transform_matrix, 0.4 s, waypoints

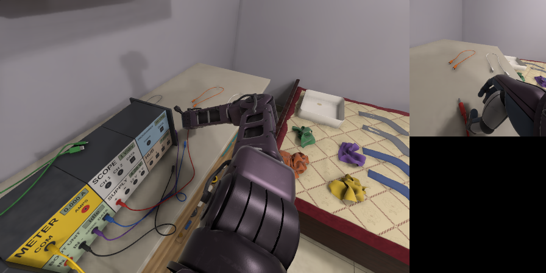R 403 -621 836, 51 -19 -84, -35 -94 0, 17, tips 14 19 91, 14 60 92, 5 37 62, -8 34 55, -18 33 50. Base. Head -65 44. Camera 85 -78 1368, 30 -64 -70, -91 -42 0
matrix: 0.788 -0.351 0.506 0.403 -0.295 -0.936 -0.191 -0.621 0.540 0.001 -0.841 0.836; gripper: 0.017; thumb: 0.014 0.019 0.091; index: 0.014 0.060 0.092; middle: 0.005 0.037 0.062; ring: -0.008 0.034 0.055; little: -0.018 0.033 0.050
base: 0.000 0.000 0.000
head: -1.134 0.777

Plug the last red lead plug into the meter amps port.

matrix: 0.787 -0.352 0.506 0.413 -0.295 -0.936 -0.192 -0.624 0.541 0.001 -0.841 0.830; gripper: 0.015; thumb: 0.014 0.021 0.090; index: 0.014 0.057 0.091; middle: 0.005 0.037 0.063
base: 0.000 -0.001 0.001
